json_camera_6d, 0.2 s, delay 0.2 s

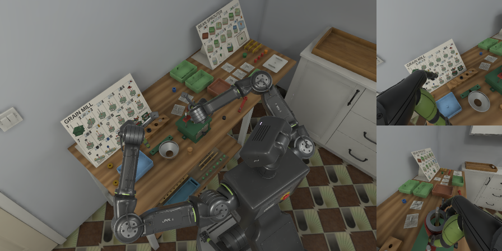R 30 -86 1422, -39 18 90, 69 -59 42, 43, tips 14 7 124, 15 85 125, 7 45 63, -10 42 56, -22 42 51. L -203 42 1164, 20 42 88, 68 59 -44, 96, tips 12 17 121, 23 -114 121, 4 -117 124, -10 -43 56, -22 -42 51. Base. Camera 1287, -1 -59 -81
{"right": {"position": [0.030, -0.086, 1.422], "rotation": [-0.613, -0.783, -0.106, 0.687, -0.595, 0.417], "gripper": 0.043, "thumb": [0.014, 0.007, 0.124], "index": [0.015, 0.085, 0.125], "middle": [0.007, 0.045, 0.063], "ring": [-0.010, 0.042, 0.056], "little": [-0.022, 0.042, 0.051]}, "left": {"position": [-0.203, 0.042, 1.164], "rotation": [0.709, -0.687, 0.162, 0.675, 0.594, -0.437], "gripper": 0.096, "thumb": [0.012, 0.017, 0.121], "index": [0.023, -0.114, 0.121], "middle": [0.004, -0.117, 0.124], "ring": [-0.010, -0.043, 0.056], "little": [-0.022, -0.042, 0.051]}, "base": [0.000, 0.000, 0.000]}

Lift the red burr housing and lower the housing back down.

{"right": {"position": [0.030, -0.102, 1.401], "rotation": [-0.615, -0.781, -0.108, 0.685, -0.597, 0.417], "gripper": 0.028, "thumb": [0.017, 0.034, 0.121], "index": [0.017, 0.057, 0.121], "middle": [0.007, 0.045, 0.063], "ring": [-0.010, 0.041, 0.057], "little": [-0.021, 0.041, 0.051]}, "left": {"position": [-0.203, 0.042, 1.164], "rotation": [0.709, -0.687, 0.162, 0.675, 0.594, -0.437], "gripper": 0.096, "thumb": [0.011, 0.018, 0.120], "index": [0.023, -0.115, 0.120], "middle": [0.004, -0.116, 0.124], "ring": [-0.011, -0.043, 0.056], "little": [-0.022, -0.042, 0.051]}, "base": [0.000, 0.000, 0.000]}
